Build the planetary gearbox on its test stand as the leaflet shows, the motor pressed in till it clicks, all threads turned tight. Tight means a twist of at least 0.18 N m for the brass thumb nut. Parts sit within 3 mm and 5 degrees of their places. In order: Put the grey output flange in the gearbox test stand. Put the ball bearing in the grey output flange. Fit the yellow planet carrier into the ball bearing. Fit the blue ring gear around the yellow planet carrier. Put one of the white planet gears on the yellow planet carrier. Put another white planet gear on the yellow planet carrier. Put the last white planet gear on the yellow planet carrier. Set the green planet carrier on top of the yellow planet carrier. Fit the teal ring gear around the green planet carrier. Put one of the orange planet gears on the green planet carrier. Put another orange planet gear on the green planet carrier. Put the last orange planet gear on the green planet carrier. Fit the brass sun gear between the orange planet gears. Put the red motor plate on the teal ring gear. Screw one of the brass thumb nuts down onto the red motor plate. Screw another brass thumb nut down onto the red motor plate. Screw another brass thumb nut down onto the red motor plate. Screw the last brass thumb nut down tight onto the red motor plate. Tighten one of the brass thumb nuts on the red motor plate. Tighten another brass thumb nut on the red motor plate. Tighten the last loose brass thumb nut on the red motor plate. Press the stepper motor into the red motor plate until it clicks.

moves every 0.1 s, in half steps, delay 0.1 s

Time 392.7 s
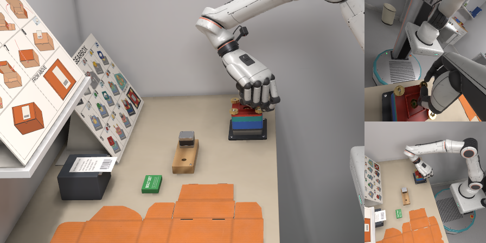C526 R542695658503600497562496421006t524546654i525585657m509564590r486560580l469559573e592593626

R503502500t500499500i500501500m500499501r500500501l500500501
R504498499500468503500
R504496499500416503500t500498500i499503500
R502496496501390502500t500497500i499503500
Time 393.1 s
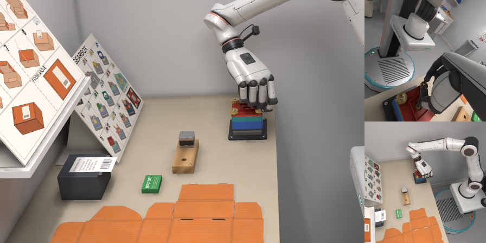C526 R542695658502600496559496419008t524545654i525586657m509563591r486560581l468559574e594593628

R502498496502384499500t500496500i499505500m500500502r500499501l501499501
R503498498500384497500t500498500m500499507r500499503l500500503
R503498500500386497500m500500509r500495505l501498506
R503498500503386498500m499500509r500498509l500499505
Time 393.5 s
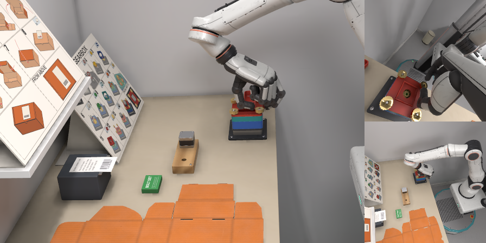C526 R542695658503600498600496493013t524542654i524591657m509562596r486559583l468559576e592591618

R506496501504386499500m499500507l502496505
R504496499503384500500l501498504
R503496500502386499500r500500503l501499504
R501500502502388499500m500500502
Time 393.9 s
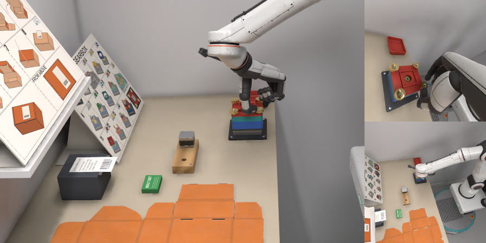C526 R543694659503600502571496571013t524542654i524592657m509562604r486557592l470555582e606583606

R502502503501392502500r500500502
R503502500500400503500t501505500i501494499
R503500500501408502500
R501500502502418503500i501495500
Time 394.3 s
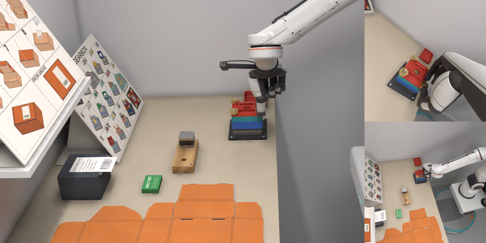C526 R543695659502600503500497600010t524544654i525589657m509561605r486557594l470556584e630579599

R503500500502448503500t500498500i500499500
R503500500501488504500t500501499i500499499m500500499r500500499
R503500500500534503500t499501499i500497498m500500496r500500497l501500497
R502500499500570500500t499504499i500496499r500500496l501500496
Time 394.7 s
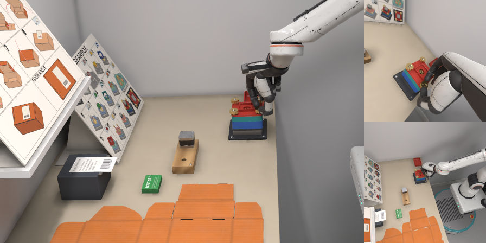C526 R543695659499600504474496596008t525544654i525587656m509562605r486557593l470556584e641580595

R498500497500590500500t500503499m500500496r500500496
R496502498500602500500t500503499i500498500m500500497r499501497l500501497
R498502497499608498500t501504499i500497499m500501496r499501497
R498504497498612497500t502505499i501496499m500501496r500501497l500501498
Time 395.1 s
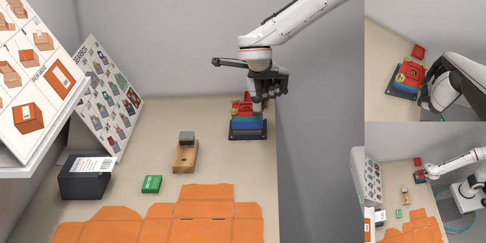C526 R543695659500600504543496590006t524545654i525584656m509562599r486557588l470556580e624580601

R497504500498612497500t502506498i501495498m500501497r500501497l500501498
R497504500498612497500t501507498i501494497m500500497r500501497l500501497
R497504500497614500500i501493497m500500497r500501497
R496504501497616500500t501508498m500500497r500501497l501500498
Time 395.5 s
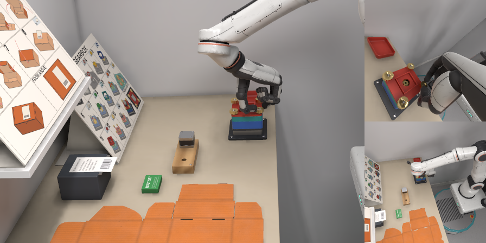C526 R543695658504600502596496528006t524546654i525585656m509563595r486558585l469558577e600586609

R497504502496614501500
R497504502497614502500t502509497i502491496m500501497r499501497l500501498
R500504503498614501500
R500504503497612502500
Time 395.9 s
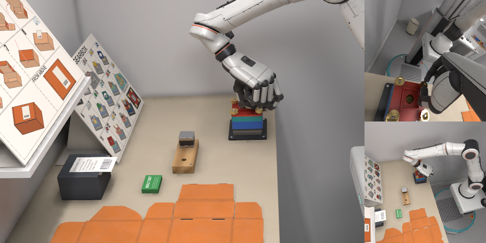C526 R542695658504600499583496445006t524546654i526585656m509563592r486559582l469559574e591592622

R501504504497596502500t501505498i501494497r500501499
R502502503497552502500t500501500i500499500m500500501r500500501
R503500500498498504500t500499500i500501500l501499501
R504498499500440503500t500498500i500502500
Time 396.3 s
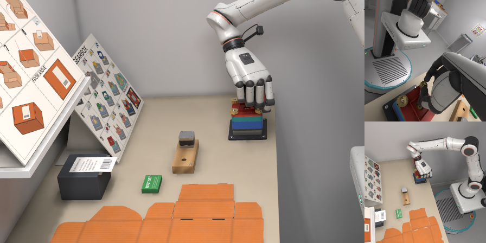C526 R541695658503600496543495410007t524546654i526585657m509564591r486560581l469559574e595593628

R503496498500400503500t500497500i499503500
R502496496500386500500t500495500i499505500m500499503r500499502l500499502
R503498498502384499500t500497500m500499507r500498506l501498505
R503498498502384499500i500503500m500500508r500499506l501498505
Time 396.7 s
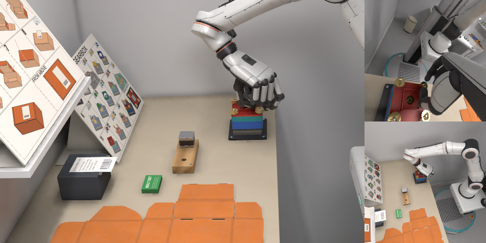C526 R542695658503600497592496461013t524542654i525589657m509563593r486559583l469557576e591592623

R504498499502384499500m500500508r500500505l501499505
R503496500503384498500m500499507r500501504l501500505
R503496500503386498500m500500503r500500503l500500502
R503498500502386499500m500500502r500500503l500500502
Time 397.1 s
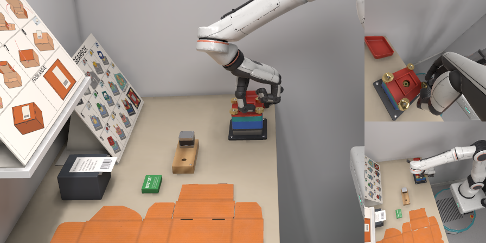C526 R543695658504600501589496545014t524541654i525592657m509562604r486558590l470556583e599586610

R504498502501388502500m500500502l500500502
R502500503501390502500r500499502
R501500502501396502500t501503500i500496500
R502502499501402502500t501505500i500495500
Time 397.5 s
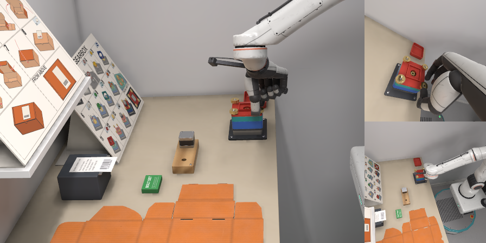C526 R543695659502600503527497596014t524541654i525592657m509562606r486557593l469556585e621580602

R503502500502408503500i500495500
R501500502502432503500t500498500i501495500
R503498500501468502500t499500500i500498499m500500499l501500499
R502500499501512502500t499502499i500498498m500500496r500500497l501500497
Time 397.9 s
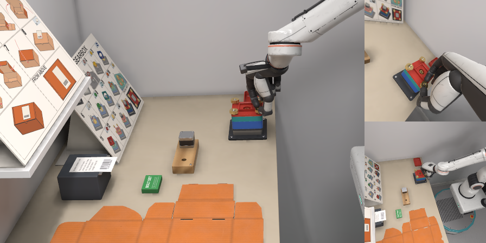C526 R543695660500600504470496595009t525543654i525586657m509562606r486557594l469556585e640580595

R500500497500554503500t500505499i500496498m500500495r500500496l501500496
R499500498501580502500m500500495r500500496
R499502498500596500500r500501497l500501497
R498502497499604498500t501504499m500500497r500501497
